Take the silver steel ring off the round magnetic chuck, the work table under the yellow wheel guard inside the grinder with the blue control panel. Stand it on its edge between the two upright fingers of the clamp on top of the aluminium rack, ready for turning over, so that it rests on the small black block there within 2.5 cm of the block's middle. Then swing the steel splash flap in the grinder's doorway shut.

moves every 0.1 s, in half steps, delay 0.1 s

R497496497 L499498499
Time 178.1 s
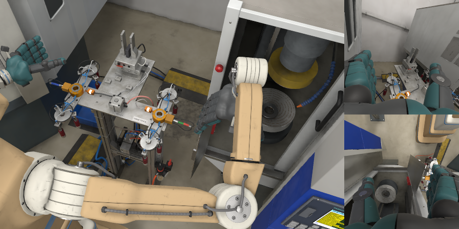C557 R555726385499600500406499534156t500404681i543593684m514593684r486593684l457593684e540691310 L385764494573506568566468432157t500597680i543407683m514407683r486407683l457407683e309756370

R496498498504500504500t500506500i500494500m500494500r500494500l500494500
R493502501509498510500t500511500i500489500m500489500r500489500l500489500 L496496498
R491506505513498515500t500511500i500489500m500489500r500489500l500489500 L496496498
R490508507519500521500t500510499i500491500m500491500r500491500l500491500
R488510508524500524500t500502500i500499500m500499500r500499500l500499500
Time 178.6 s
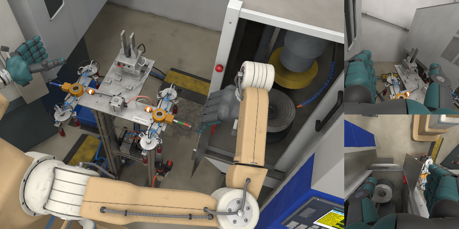C557 R553728387488599509407485532141t500415681i543581684m514581684r486581684l457581684e540688305 L385764494573507568566468432157t500597680i543407683m514407683r486407683l457407683e309756370

R487510509526502525500t500512503i500496501m500496501r500496501l500496501
R485510508527504527500t500502499i500499499m500499499r500499499l500499499
R485510508528504526500t500507501i500497500m500497500r500497500l500497500
R485510508528504526500t500516502i500494501m500494501r500494501l500494501
R484510509528506526500t500499499i500499500m500499500r500499500l500499500
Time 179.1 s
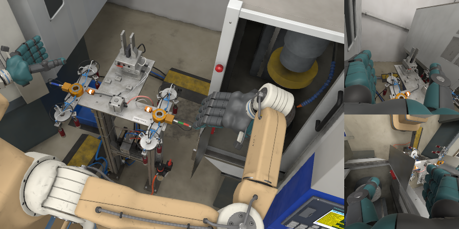C557 R550731390467589531413459528131t500421682i543578684m514578684r486578684l457578684e539682295 L385764494573507568566468432157t500597680i543407683m514407683r486407683l457407683e309756370

R484508509528508526500t500495498i500501499m500501499r500501499l500501499
R484508506529510523500i500503499m500503499r500503499l500503499
R484508506529512523500
R483506505529512523500
R486506505529512520500
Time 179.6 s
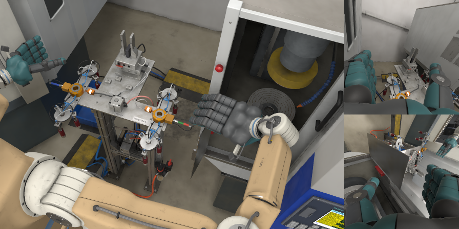C557 R546734394452566558430431520134t500419681i543579684m514579684r486579684l457579684e536680284 L385764494573507568566468432157t500597680i543407683m514407683r486407683l457407683e309756370

R487504504529514520500
R487502504527516521500
R490502501526518520500
R494500500526518520500
R500496500524518521500
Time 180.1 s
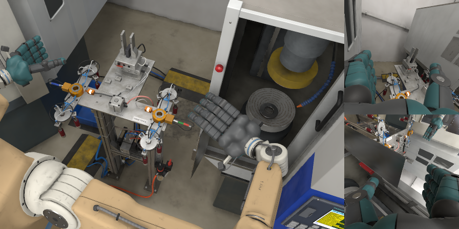C557 R545736396452542577445417512135t500419680i543579684m514579684r486579684l457579684e534683278 L385764494573507568566468432157t500597680i543407683m514407683r486407683l457407683e309756370

R506492500524518521500
R511490501523520520500
R517486504523522520500
R521480505523520520500
R529476509523520522500
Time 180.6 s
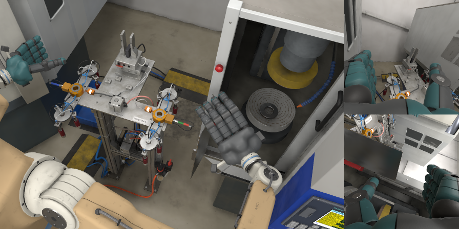C557 R550733397464512593466406499135t500419680i543579684m514579684r486579684l457579684e529695272 L385764494573507568566468432157t500597680i543407683m514407683r486407683l457407683e309756370

R533472513523520522500
R537468518523520522500
R544462522521518524500
R552458528521518524500
R558450537521520524500
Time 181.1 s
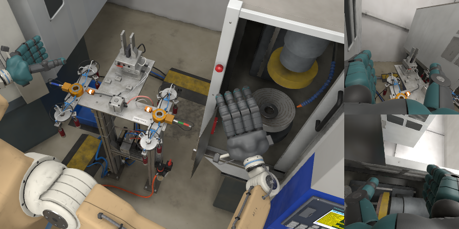C557 R563724403481486597487402483135t500419680i543579684m514579684r486579684l457579684e527707277 L385764494573507568566468432157t500597680i543407683m514407683r486407683l457407683e309756371

R557444548518518516500
R555438558514516506500
R545438562510516499500
R535440560506514495500
R524452548503510494500
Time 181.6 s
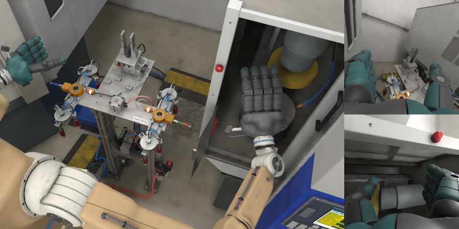C557 R578709419496474596489404473135t500418680i543579684m514579684r486579684l457579684e529713291 L385764494573507568566468432157t500597680i543407683m514407683r486407683l457407683e309756370

R515462535502508496500
R507474520
R501486507500504497500
hold
hold
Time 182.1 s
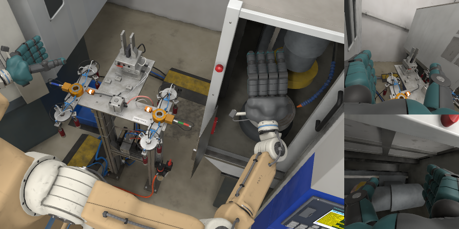C557 R581705425499473596486405473135t500418680i543579684m514579684r486579684l457579684e530713296 L385764494573507568566468432157t500597680i543407683m514407683r486407683l457407683e309756370

hold
hold
R494494497
R492490494
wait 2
R496496498
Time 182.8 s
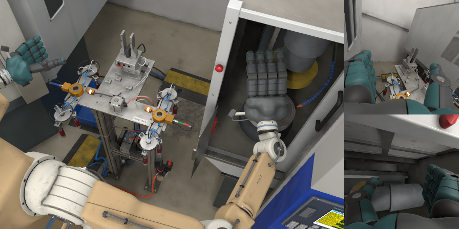C557 R580704425499473596486405473135t500418680i543579684m514579684r486579684l457579684e531712295 L385764494573507568566468432157t500597680i543407683m514407683r486407683l457407683e309756370

hold
hold
R499498496
R509506498499506501500
R524518500497516506500
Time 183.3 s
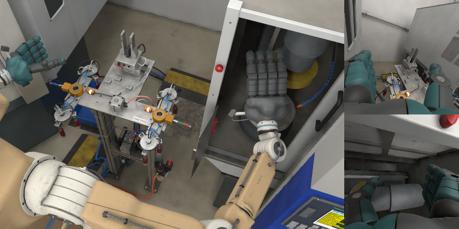C557 R581705425500473596486405473135t500418680i543579684m514579684r486579684l457579684e530713295 L385764494573507568566468432157t500597680i543407683m514407683r486407683l457407683e309756370

R538532501494524508500
R551548497490530509500
R560568492485536513500
R560588486481540517500
R556606479475540520500
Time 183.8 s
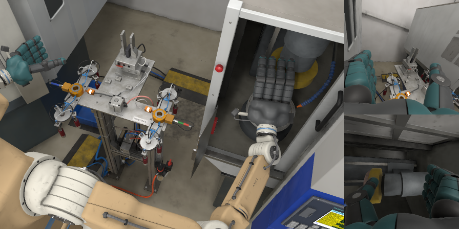C557 R595719425527484595490401486135t500418680i543579684m514579684r486579684l457579684e527719295 L385764494573507568566468432157t500597680i543407683m514407683r486407683l457407683e309756370

R547620471468538521500
R533632465463534522500
R516638458463530525500
R498632456462524526500
R481622455463518525500
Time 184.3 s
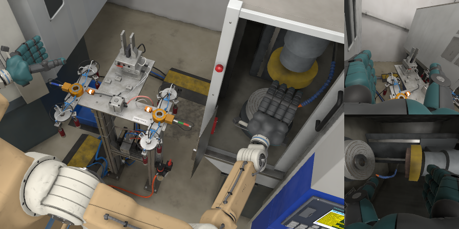C557 R607756416555520581512402517135t500418680i543579684m514579684r486579684l457579684e522727296 L385764494573507568566468432157t500597680i543407683m514407683r486407683l457407683e309756370

R472606460466512522500
R472584466472508520500
R474560475478504514500
R482536484487502509500
R490512492
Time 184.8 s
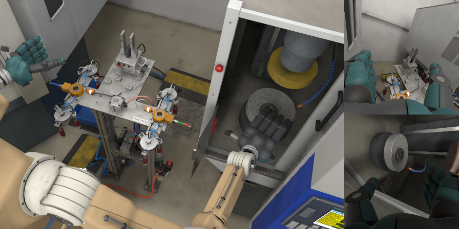C557 R601781407555549567530413539135t500418680i543579684m514579684r486579684l457579684e518731295 L385764494573507568566468432157t500597680i543407683m514407683r486407683l457407683e309756370

hold
R496494498499500501500
hold
R497494500
R498488510
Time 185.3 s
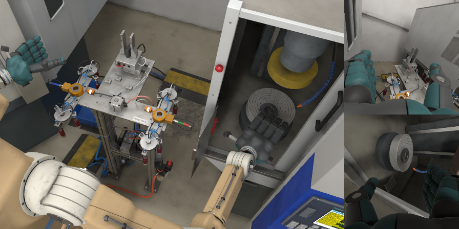C557 R600783407555551566532414540135t500418680i543579684m514579684r486579684l457579684e519731295 L385764494573507568566468432157t500597680i543407683m514407683r486407683l457407683e309756370

R502480526501502499500
R505474538503502500500
R508472544503502500500
R512476540
R513484529
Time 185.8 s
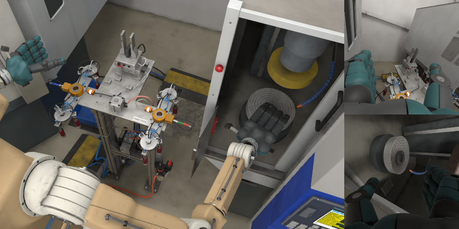C557 R602778416555550566532414539135t500418680i543579684m514579684r486579684l457579684e520731305 L385764494573507568566468432157t500597680i543407683m514407683r486407683l457407683e309756370

R508490517
hold
hold
hold
hold
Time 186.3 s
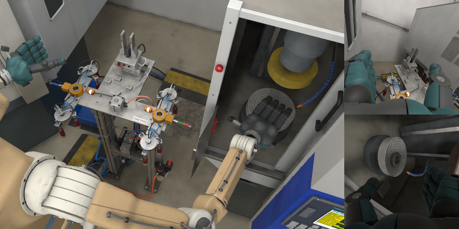C557 R604777419556550566532414539135t500418680i543579684m514579684r486579684l457579684e520731308 L385764494573507568566468432157t500597680i543407683m514407683r486407683l457407683e309756370

R496494498
Re501506507 Le504506507
hold
Re504510504 L496496498e500512508
Re506512503 Le497516508
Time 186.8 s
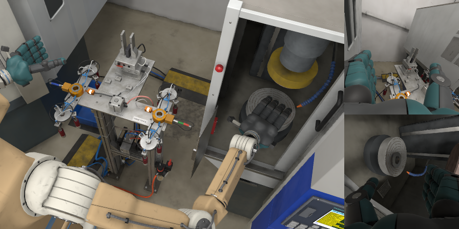C557 R604777419556550566532414539135t500418680i543579684m514579684r486579684l457579684e520732307 L385764494573507568566468432157t500597680i543407683m514407683r486407683l457407683e308757370

Re506514503 Le497518508
Re507512505 Le498518510
Re508514503 L499496499e498520510
R497494500e508516503 Le497524511
Re510518502 Le495526512
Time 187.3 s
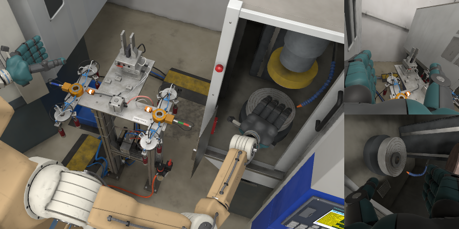C557 R604777419556550566532414539135t500418680i543579684m514579684r486579684l457579684e523736305 L385764494573507568566468432157t500597680i543407683m514407683r486407683l457407683e306763371

Re510518502 Le495526512
R496494498e510520499 L497496500e494528514
Re511520501 Le492528515
Re511520501 Le492530515
Re511520501 Le491530517
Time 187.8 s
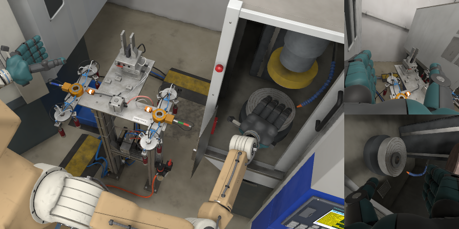C557 R604777419556550566532414539135t500418680i543579684m514579684r486579684l457579684e525739303 L385764494573507568566468432157t500597680i543407683m514407683r486407683l457407683e303769373

Re513520499 Le491532517
R496494498e513520499 Le491532519
Re513520502 Le491530519
Re513520502 Le491528519
Re513518502 Le492528521
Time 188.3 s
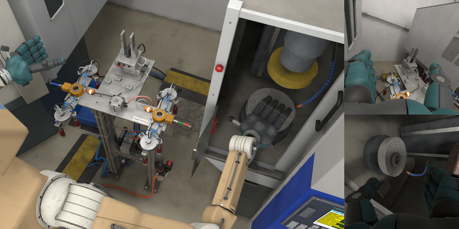C557 R604777419556550566532414539135t500418680i543579684m514579684r486579684l457579684e530745301 L385764494573507567566468432157t500597680i543407683m514407683r486407683l457407683e298778377

Re513518502 L497496500e490528522
Re511518503 Le490528522
Re511518503 Le489526523
Re511518503 Le489526523
Re511518503 Le490526525
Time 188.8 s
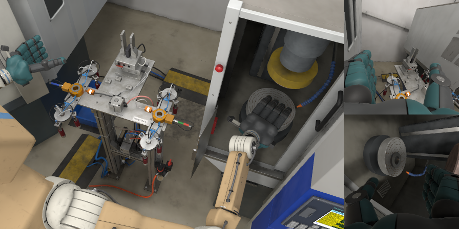C557 R604777419556550566532413539135t500418680i543579684m514579684r486579684l457579684e533747300 L385764494574507567566468432157t500597680i543407683m514407683r486407683l457407683e294783381

Re511516503 Le490524525
Re510516505 Le490522525
Re510516505 Le490520525
R496496498e510516505 Le490520525
Re510514505 Le490520525
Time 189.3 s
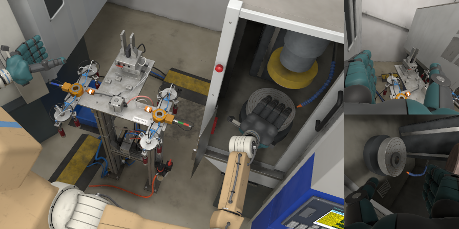C557 R604777419556550566532413539135t500418680i543579684m514579684r486579684l457579684e537750298 L385764494574507567566468432157t500597680i543407683m514407683r486407683l457407683e287789388

Re507516505 Le490518528
Re510514505 L497496500e490516528
Re507514505 Le489516526
Re507512505 Le489514526
R497496497e507512505 Le490514525
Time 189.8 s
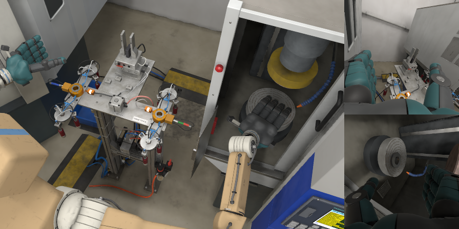C557 R604777420556550566532413539135t500418680i543579684m514579684r486579684l457579684e539750298 L385764494574507567565468431157t500597680i543407683m514407683r486407683l457407683e283791394

Re505512506 Le490512525
Re507512505 Le490510525
Re505512506 L496498498e493510519
Re503512506 Le496510517
R496496496e503512506 Le499510514
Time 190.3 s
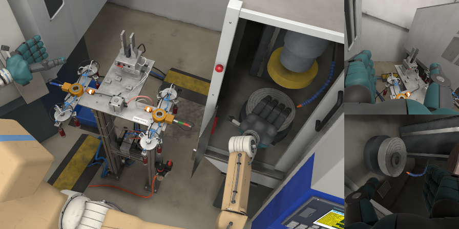C557 R604776420556550566532413539135t500418680i543579684m514579684r486579684l457579684e540749297 L385764494574507567565468431157t500597680i543407683m514407683r486407683l457407683e277791400

R496498496e503514506 Le499510514
Re503514506 Le501510513
Re501514507 Le502510511
L496498498
R496498496e501516507 Le507512507
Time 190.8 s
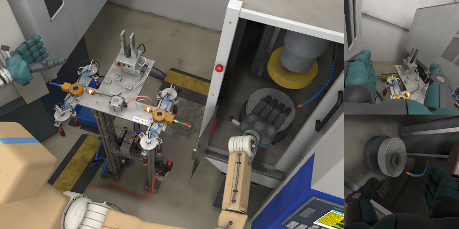C557 R604777420556550566532413539135t500418680i543579684m514579684r486579684l457579684e540748297 L385764494574507567565468431157t500597680i543407683m514407683r486407683l457407683e275790402

hold
hold
hold
hold
R508494515509500495500
R519492536515500489500
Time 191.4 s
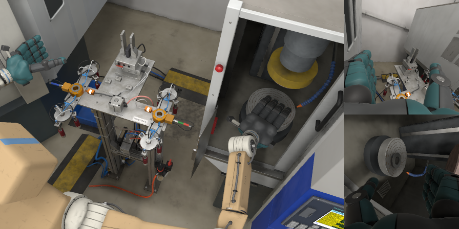C557 R604777420556549567531413538135t500418680i543579684m514579684r486579684l457579684e541751298 L385764494574506567565468431157t500597680i543407683m514407683r486407683l457407683e274790403

R530494557518500487500 L497498500500498500500
R536494567518500484500
R536496573512500489500
R536494573506502495500
R535494571
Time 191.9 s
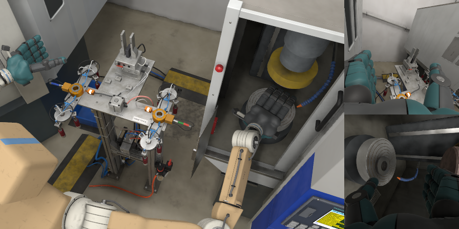C557 R614776438559535572523406527135t500418680i543579684m514579684r486579684l457579684e540775320 L385764494573507568566468432157t500597680i543407683m514407683r486407683l457407683e275790403

R531496567 L496498496
R524496554
R517494536 L496496496
R508494517
R500496503501500499500
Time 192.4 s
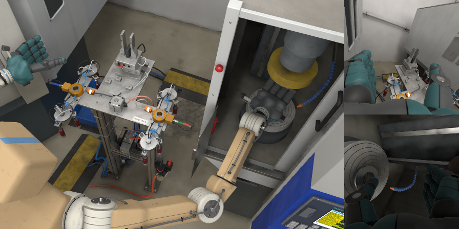C557 R621776452560535572523406527135t500418680i543579684m514579684r486579684l457579684e537777339 L385764494573507568566468432157t500597680i543407683m514407683r486407683l457407683e274790403

hold
R497494497
hold
hold
hold
hold
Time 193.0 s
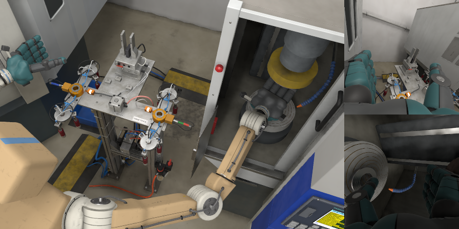C557 R622776453560534572522406526135t500418680i543579684m514579684r486579684l457579684e536777340 L385764494573507568566468432157t500597680i543407683m514407683r486407683l457407683e274790403

hold
R499508499
R497520500501498499500
R496522498
R494516497500498500500
R493506493500496500500
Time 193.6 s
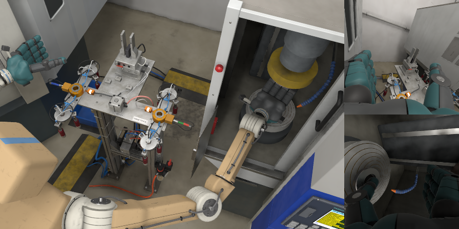C557 R622780453559534573521406526134t500419681i543579684m514579684r486579684l457579684e536779339 L385764494573507568566468432157t500597680i543407683m514407683r486407683l457407683e274790403

R491504484500494500500
R487504474500492500500t500497499
R483504467499490501500t500496499
R482502459497488500500t500495499
R482502457499488499500t500494498
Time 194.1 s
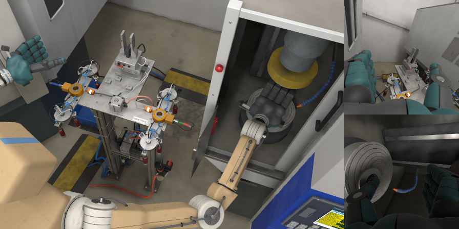C557 R618781447553534578519406528131t500422681i543579684m514579684r486579684l457579684e538778328 L385764494573507568566468432157t500597680i543407683m514407683r486407683l457407683e274790403

R482502459500488500500t500493498
R483504467499490501500t500493498
R486504472499492501500t500492498
R490502480499494501500t500491498
R495496486499496501500
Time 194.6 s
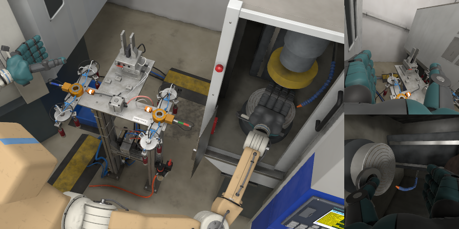C557 R615780440547533582516406529133t500421681i543579684m514579684r486579684l457579684e540774317 L385764494573507568566468432157t500597680i543407683m514407683r486407683l457407683e275791403

R496486493t500491497
R497476494500498500500
R495468494t500497499
R488474484501502499500t500505501i500499500m500499500r500499500l500499500
R482488471503504497500
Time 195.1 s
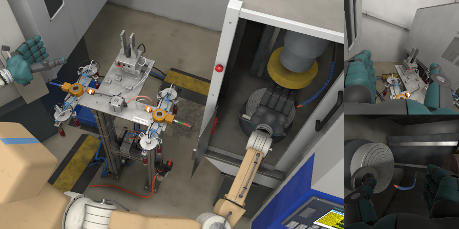C557 R614776438546534582517406529139t500414679i543579684m514579684r486579684l457579684e541771314 L385764494573507568566468432157t500597680i543407683m514407683r486407683l457407683e275790403

R478498458503504497500t500506502
R474500453504504496500t500510503i500496501m500496501r500496501l500496501
R473508455504504496500t500506500i500495500m500495500r500495500l500495500
R472518458506504495500t500507500i500493500m500493500r500493500l500493500
R475526460509502495500i500501500m500501500r500501500l500501500
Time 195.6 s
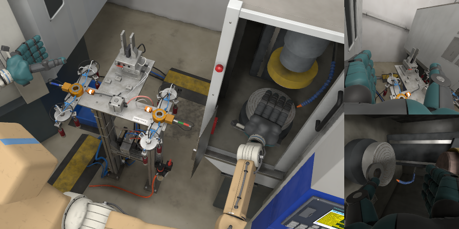C557 R608779426551528581514404524124t500423681i543574684m514574684r486574684l457574684e540761297 L385764494573507568566468432157t500597680i543407683m514407683r486407683l457407683e275791403

R476532462510498496500t500507501i500498500m500498500r500498500l500498500
R479540471509498498500t500500499
R484544479507500496500t500505500i500491500m500491500r500491500l500491500
R487548485509502495500t500509500i500489500m500489500r500489500l500489500
R491550487510504493500t500511500i500489500m500489500r500489500l500489500
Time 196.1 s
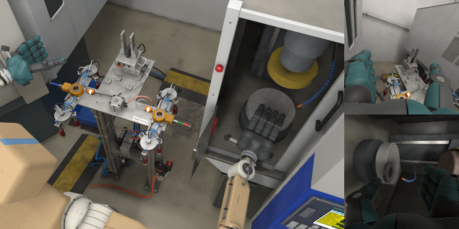C557 R605789421551520583510402517116t500428681i543569684m514569684r486569684l457569684e538763290 L385764494573507568566468432157t500597680i543407683m514407683r486407683l457407683e275791403

R496548496512506492500t500511500i500489500m500489500r500489500l500489500
R501544504513508491500t500510500i500489500m500489500r500489500l500489500
R504534513512508492500t500510500i500489500m500489500r500489500l500489500
R505522514509506495500t500511500i500489500m500489500r500489500l500489500
R502508509504504496500t500511500i500488500m500488500r500488500l500488500
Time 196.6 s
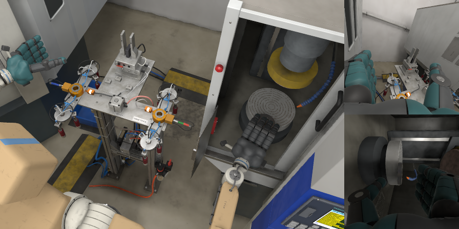C557 R606802423557507582504400506086t500441681i543553684m514553684r486553684l457553684e532786293 L385764494573507568566468432157t500597680i543407683m514407683r486407683l457407683e275791403

Rt500511500i500488500m500488500r500488500l500488500
Rt500511500i500488500m500488500r500488500l500488500
Rt500512499i500487499m500487499r500487499l500487499
Rt500512499i500494499m500494499r500494499l500494499
Rt500512500i500494500m500494500r500494500l500494500
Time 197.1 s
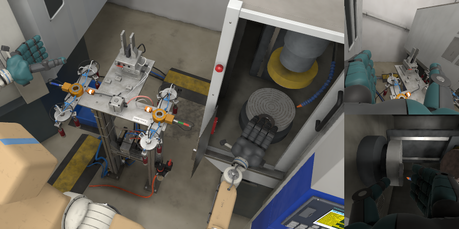C557 R606802424558506581503400505052t500457681i543535683m514535683r486535683l457535683e531790296 L385764494573507568566468432157t500597680i543407683m514407683r486407683l457407683e275791403

R497498497t500505499i500498500m500498500r500498500l500498500
R499498496t500512497i500493499m500493499r500493499l500493499
Rt500503500i500498500m500498500r500498500l500498500
Rt500507499i500497500m500497500r500497500l500497500
Rt500513497i500495499m500495499r500495499l500495499
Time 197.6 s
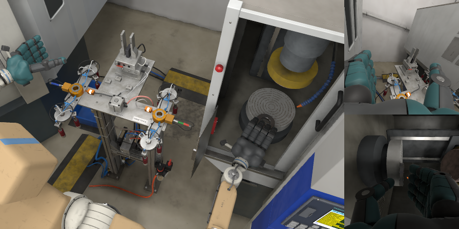C557 R606803424558506581503400505038t500466679i543530683m514530683r486530683l457530683e531790296 L385764494573507568566468432157t500597680i543407683m514407683r486407683l457407683e275791403

Rt500499501i500501500m500501500r500501500l500501500
R497494500t500501501i500498500m500498500r500498500l500498500
R500492506501502499500t500500501
R501492510t500500501
R499494511t500503500
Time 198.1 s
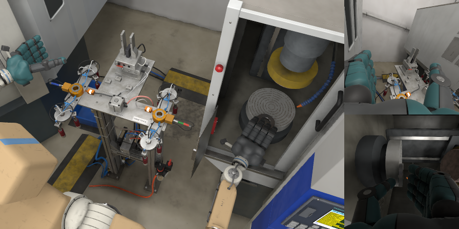C557 R607802425559505581503400504032t500470680i543528683m514528683r486528683l457528683e531791297 L385764494573507568566468432157t500597680i543407683m514407683r486407683l457407683e275791403

R500494508t500508498i500497499m500497499r500497499l500497499
Rt500501500i500500501m500500501r500500501l500500501
Rt500498501
Ri500501501m500501501r500501501l500501501
Rt500503501i500495500m500495500r500495500l500495500
Ri500494500m500494500r500494500l500494500
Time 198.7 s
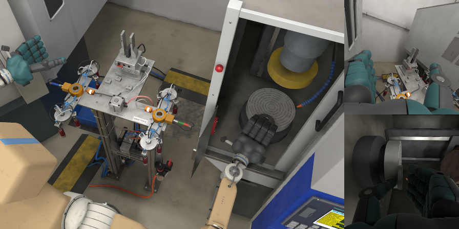C557 R607802427559505581503400504030t500471680i543528684m514528684r486528684l457528684e531792299 L385764494573507568566468432157t500597680i543407683m514407683r486407683l457407683e275791403

Ri500494500m500494500r500494500l500494500
Rt500505500i500494500m500494500r500494500l500494500
Rt500505500i500494500m500494500r500494500l500494500
Rt500501500i500494500m500494500r500494500l500494500
Rt500499500i500494500m500494500r500494500l500494500
